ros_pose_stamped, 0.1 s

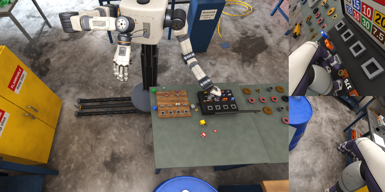R 518 18 1381, 0 0 -100, 100 0 0, 96, tips 15 -12 123, 21 106 124, 4 106 125, -13 107 122, -28 104 102. L 340 575 958, 0 0 -100, 19 -98 0, 10, tips 9 -29 123, 15 -65 125, 7 -44 74, -10 -40 66, -22 -39 60. Base. Camera 1008 240 2019, -48 -14 -86, -22 98 -4
right_pose: {position: {x: 0.5183, y: 0.0183, z: 1.3806}, orientation: {x: 0.707, y: 0.707, z: 0.001, w: 0.000}}
right_gripper: {position: 0.0960}
right_thumb: {thumb_x: 0.0150, thumb_y: -0.0120, thumb_z: 0.1231}
right_index: {index_x: 0.0211, index_y: 0.1056, index_z: 0.1242}
right_middle: {middle_x: 0.0040, middle_y: 0.1063, middle_z: 0.1253}
right_ring: {ring_x: -0.0125, ring_y: 0.1067, ring_z: 0.1216}
right_little: {little_x: -0.0281, little_y: 0.1044, little_z: 0.1022}
left_pose: {position: {x: 0.3396, y: 0.5747, z: 0.9579}, orientation: {x: 0.995, y: 0.097, z: 0.001, w: 0.001}}
left_gripper: {position: 0.0101}
left_thumb: {thumb_x: 0.0088, thumb_y: -0.0290, thumb_z: 0.1235}
left_index: {index_x: 0.0154, index_y: -0.0645, index_z: 0.1253}
left_middle: {middle_x: 0.0066, middle_y: -0.0437, middle_z: 0.0738}
left_ring: {ring_x: -0.0096, ring_y: -0.0398, ring_z: 0.0657}
left_little: {little_x: -0.0216, little_y: -0.0392, little_z: 0.0596}
base: {forward: 0.0000, left: 0.0000, turn_left: 0.000}

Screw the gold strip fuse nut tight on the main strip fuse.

right_pose: {position: {x: 0.5206, y: 0.0187, z: 1.3797}, orientation: {x: 0.707, y: 0.707, z: 0.000, w: 0.000}}
left_pose: {position: {x: 0.3452, y: 0.5755, z: 0.9559}, orientation: {x: 0.999, y: 0.053, z: 0.001, w: 0.001}}
left_gripper: {position: 0.0083}
left_thumb: {thumb_x: 0.0258, thumb_y: -0.0310, thumb_z: 0.1244}
left_index: {index_x: 0.0153, index_y: -0.0647, index_z: 0.1252}
left_middle: {middle_x: 0.0065, middle_y: -0.0439, middle_z: 0.0732}
left_ring: {ring_x: -0.0096, ring_y: -0.0398, ring_z: 0.0653}
left_little: {little_x: -0.0214, little_y: -0.0391, little_z: 0.0597}
